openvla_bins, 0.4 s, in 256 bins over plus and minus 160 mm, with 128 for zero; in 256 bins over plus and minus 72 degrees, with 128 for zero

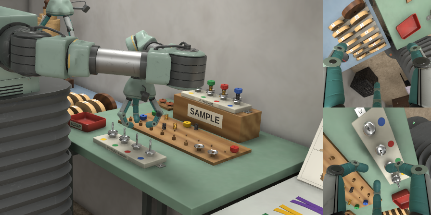R -69 54 1441, -4 95 30, -95 -13 28, 43, tips 0 -30 133, 25 15 133, -26 15 133. L -356 -236 1709, -4 95 30, 67 25 -70, 142, tips 0 82 147, 71 -41 147, -71 -41 147. Base. Camera 559, 4 -95 -30

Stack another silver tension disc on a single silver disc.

202 138 122 128 124 127 77 128 128 128 128 128 128 128 128 128 128 128 127 128 128 128 255 128 128 128 128 128 128 128 128 128 128 128 128
